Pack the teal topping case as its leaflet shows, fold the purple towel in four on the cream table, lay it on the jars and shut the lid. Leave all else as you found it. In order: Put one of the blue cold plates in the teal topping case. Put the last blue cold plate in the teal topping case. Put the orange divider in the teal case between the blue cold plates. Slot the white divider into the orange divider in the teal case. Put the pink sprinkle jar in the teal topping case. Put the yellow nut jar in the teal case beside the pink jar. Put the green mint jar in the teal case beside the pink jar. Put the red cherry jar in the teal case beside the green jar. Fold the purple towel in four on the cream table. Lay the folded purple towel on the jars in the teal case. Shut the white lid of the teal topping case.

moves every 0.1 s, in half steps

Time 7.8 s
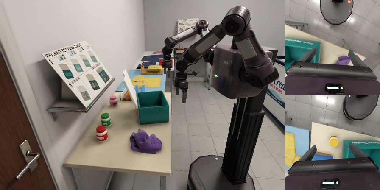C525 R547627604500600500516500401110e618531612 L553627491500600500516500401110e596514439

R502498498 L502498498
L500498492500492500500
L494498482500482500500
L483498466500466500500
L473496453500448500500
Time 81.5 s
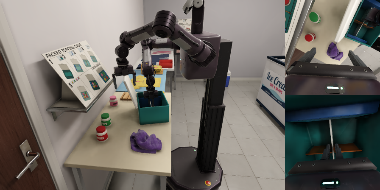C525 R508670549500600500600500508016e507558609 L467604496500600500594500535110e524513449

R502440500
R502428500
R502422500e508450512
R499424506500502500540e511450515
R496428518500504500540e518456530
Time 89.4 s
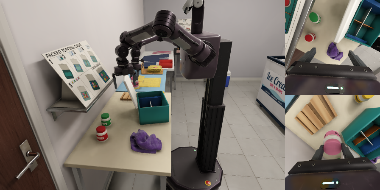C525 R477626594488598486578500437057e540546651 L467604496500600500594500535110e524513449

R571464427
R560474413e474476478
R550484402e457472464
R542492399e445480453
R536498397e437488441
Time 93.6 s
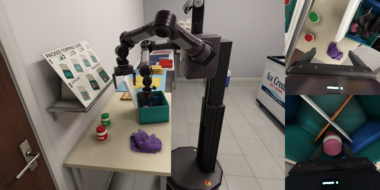C525 R497666529489598486578500437067e506562604 L467604496500600500594500535110e524513449

hold
hold
R504484501
R504468501
R502446502
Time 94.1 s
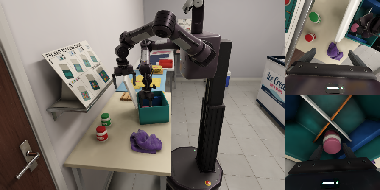C525 R497663529489599486578500437067e506561605 L467604496500600500594500535110e524513449

R502428502500500500516e500456510
R506422511500496500500e504452517
R511424525500488500500e512452531
R523440556500474500500
R533454585500460500500
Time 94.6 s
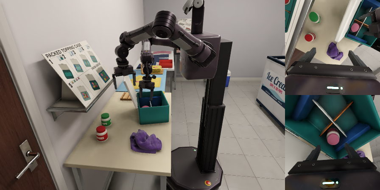C525 R499644535491598485584500445083e509548614 L467604495500600500594500535110e524513449

R541468603500452500500
R544476608500448500500
R541484605500446500500e579486601
R540492601500446500500e583492587
R537500594502448500500
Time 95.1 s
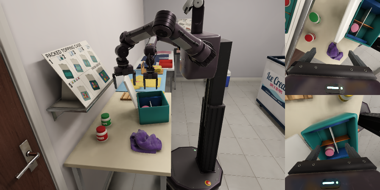C525 R510638564498598482600500491083e530544643 L467604496500600500594500535110e524513449

R536506590502446500500
R536512581500446498500
R533516577502446500500
R530522568502446500500
R531524558502446500500
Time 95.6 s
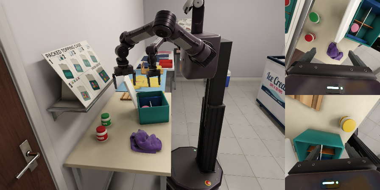C525 R519642586507598484591500541083e550549656 L467604496500600500594500535110e524513449

R530528549502448500500
R530528541500448500500
R530528533500446500500
R529528527502446500500
R526526522502446500500
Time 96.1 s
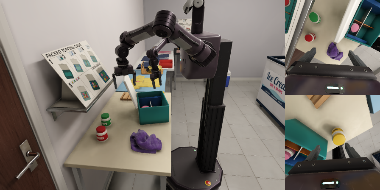C525 R527650597514598489560500580083e556553659 L467604496500600500594500535110e524513449

R527524518500448500500
R524520513500458500500e500516502
R518514510500468500500
R511508504500482500500
R504502501500494502500
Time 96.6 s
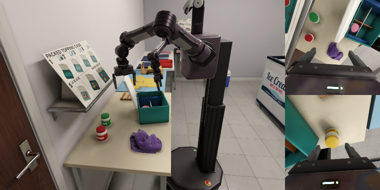C525 R532655601517598495529500596083e557555659 L467604496500600500594500535110e524513449

hold
hold
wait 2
R503498497
R501498496
R501498496
